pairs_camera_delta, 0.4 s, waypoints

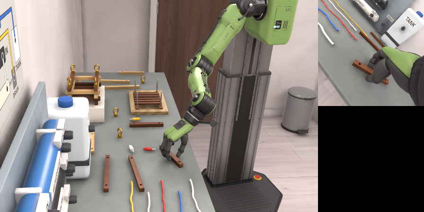R 53 182 1393, -13 89 44, -88 10 -47, 28, tips 15 26 124, 24 69 125, 6 68 125, -10 40 66. Base. Camera 784, 5 -90 -43

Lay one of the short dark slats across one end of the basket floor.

position x=+0 y=+0 z=+0 rotation rx=-0.1 ry=-0.1 rz=-0.2 grip=-9 thumb thumb_x=+0 thumb_y=+6 thumb_z=+1 index index_x=-2 index_y=-3 index_z=+1 middle middle_x=-2 middle_y=-3 middle_z=+1 ring ring_x=+0 ring_y=+0 ring_z=+0 | base forward=+0 left=+0 turn_left=+0.0
